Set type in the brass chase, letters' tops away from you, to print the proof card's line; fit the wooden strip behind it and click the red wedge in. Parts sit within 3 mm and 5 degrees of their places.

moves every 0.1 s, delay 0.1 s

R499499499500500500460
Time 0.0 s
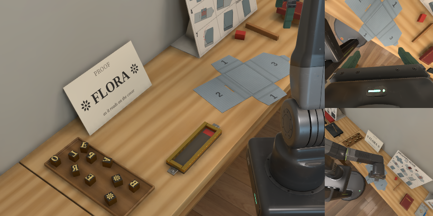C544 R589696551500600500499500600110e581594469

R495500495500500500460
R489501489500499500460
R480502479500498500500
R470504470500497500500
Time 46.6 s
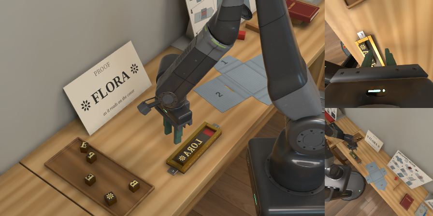C544 R500742468500600500448500585034e537601446

R435499498500525500500
R435500499500524501500
R435502501500524501500
R437503503500523501500
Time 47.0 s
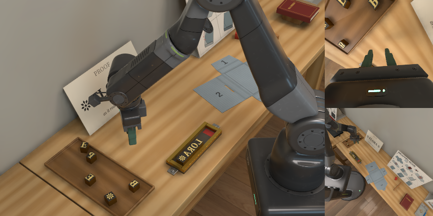C544 R471741467501600500483500599034e523609445

R443505504500519501500
R451506504500516501500
R465508504500511501500
R478508504500507501500
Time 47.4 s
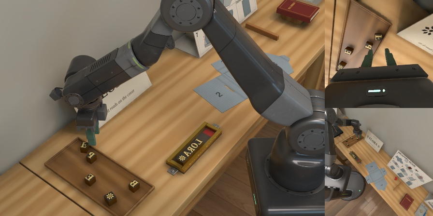C544 R446744469501600500514500599034e509621446

R490505502
hold
hold
R501499500500500500500
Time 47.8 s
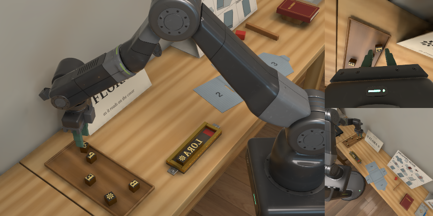C544 R439746470500600500520500598034e505626447

hold
hold
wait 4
R502499500
hold
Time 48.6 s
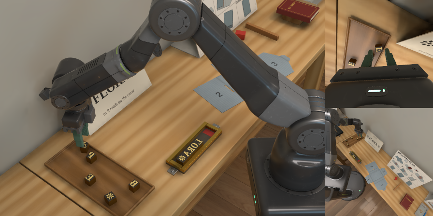C544 R439746470500600500520500598034e505626447

hold
hold
R500509499
R500518499
R500518500
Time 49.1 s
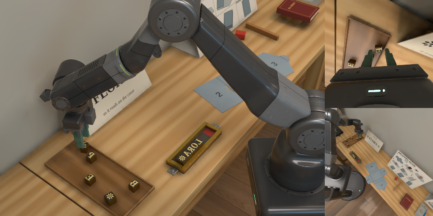C544 R439749470500600500520500598034e504627447

R501511500
R502505500
hold
hold
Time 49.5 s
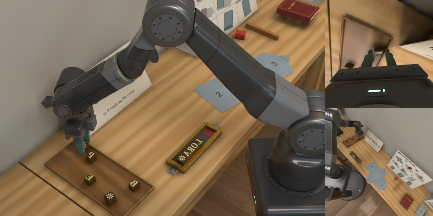C544 R439753470500600500520500598034e501630447

R500499500500500500479
hold
R501500499
hold
hold
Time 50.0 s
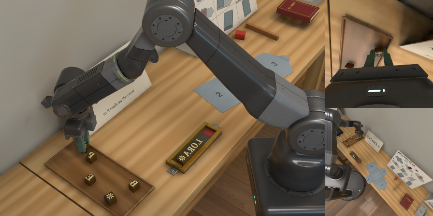C544 R439753470500600500520500598023e501630447

hold
R501493500
R502486499
R508479496500502501500
R519478493500505500500
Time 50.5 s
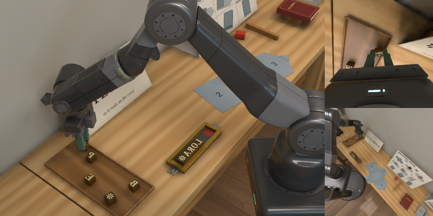C544 R440750470500600500520500598023e503628447

R536480489500512500500
R551486485500519500500
R558490485500524500500
R560493487500527499500
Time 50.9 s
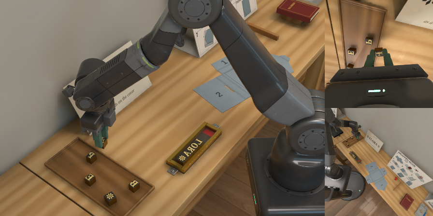C544 R457743464499600500541500591023e514617444

R561494491500529499500
R561495493500531500500
R561496496500534500500
R561497499500537500500
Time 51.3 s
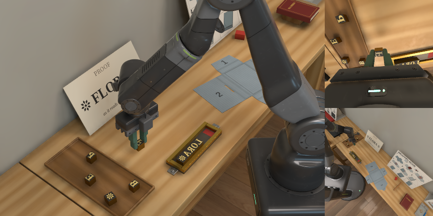C544 R483741460500600500577500564023e529606442

R561498503499540500500
R561499508499543500500
R559501514500546499500
R554503519500548499500
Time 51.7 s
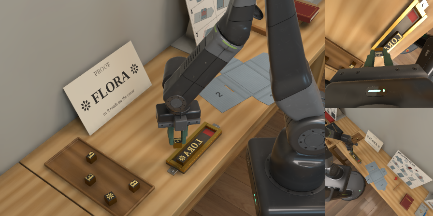C544 R510740463499600500600501506023e543598442

R541506524500545499500
R527508527500538499500
R512509525501527499500
R501509519501516500500
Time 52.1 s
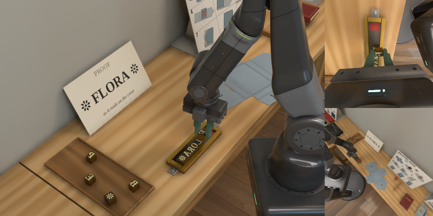C544 R526743473500600499584499446023e548597449

R497506510501507500500
R499502503
hold
hold
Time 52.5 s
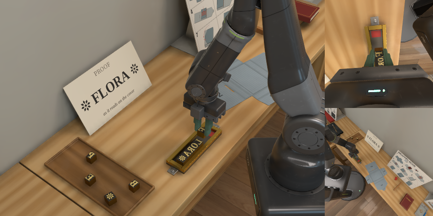C544 R525745477500600500579500438023e544599453

hold
hold
R499500500
hold
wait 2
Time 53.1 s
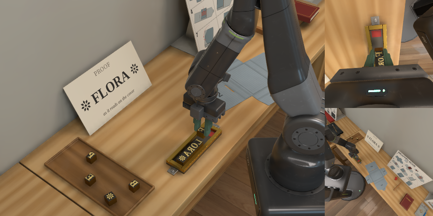C544 R525745477500600500579500438023e543599453

R500507500
R501515500
R501516499
R501512498
R501506496
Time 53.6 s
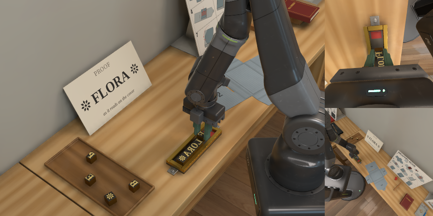C544 R525751477500600500579500438023e537603455

R501502495
R501501497
hold
hold
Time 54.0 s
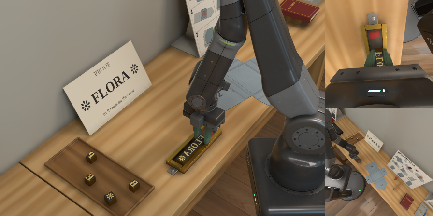C544 R525753476500600500579500438023e534604455

hold
R501500499500500500511
hold
hold
R500500499
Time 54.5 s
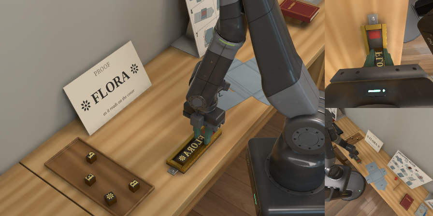C544 R525753475500600500579500438034e534604455

R499495499
R499486498
R491480491500501500500
R477479480500503500500
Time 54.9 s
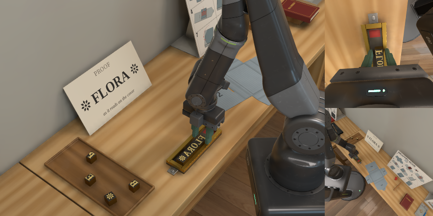C544 R525750475500600500579500438034e537602454

R464483470500505500500
R456488463500505500500
R452491460499506500500
R451494459499506501500
